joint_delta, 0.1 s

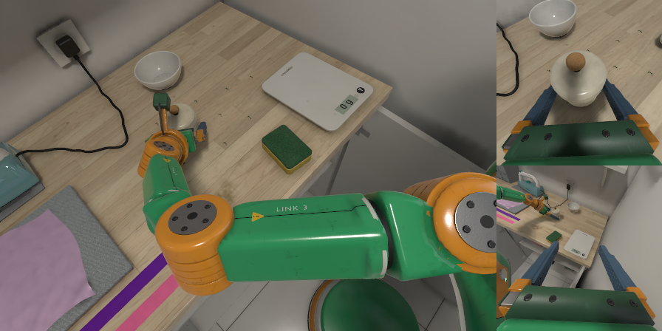R joints 93 40 -27 121 -78 89 20, 318 -19 1268, 41 76 -50, 90 -41 12, 80. L joints 110 97 -138 71 -36 20 -57, 392 525 932, 76 10 -64, 13 -99 0, 80. Torso joints 831. Camera -5 335 1434, 50 7 -86, -1 -100 -9

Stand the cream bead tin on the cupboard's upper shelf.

R500500500499500500499500 L505497493494510502492497
